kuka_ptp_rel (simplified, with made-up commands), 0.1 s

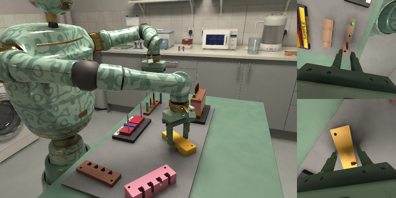R joints 96 -3 -108 37 -105 92 -133, 618 -40 35, 0 0 -100, -57 -82 0, 62. L joints 111 57 -102 122 127 -103 6, 416 241 129, 0 0 -100, -100 0 0, 24. Torso joints 305. Base. Camera 781 -664 468, -37 84 -39, 92 39 -3

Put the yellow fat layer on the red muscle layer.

R: PTP_REL {A1 -0.04, A2 -0.26, A3 -0.03, A4 -0.55, A5 0.07, A6 0.18, A7 -0.37}
R: GRIP(39.4)
